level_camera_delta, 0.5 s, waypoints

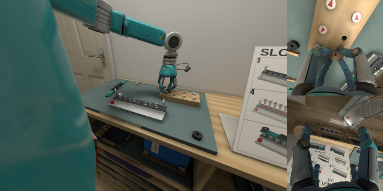R 348 -48 -52, 0 100 0, -57 0 82, 126, tips 0 -73 123, 72 0 123, 0 72 123, -72 0 123. L 115 204 449, 0 100 0, 69 1 -73, 27, tips 0 21 123, 20 0 123, 0 -20 123, -21 0 123. Base. Head 55 28. Camera 270, 0 47 88, 100 0 0

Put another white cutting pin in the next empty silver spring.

R500500500500500500500 L500510499500500500496t500497500i496500500m500504500r504500500 B500500500 E499500
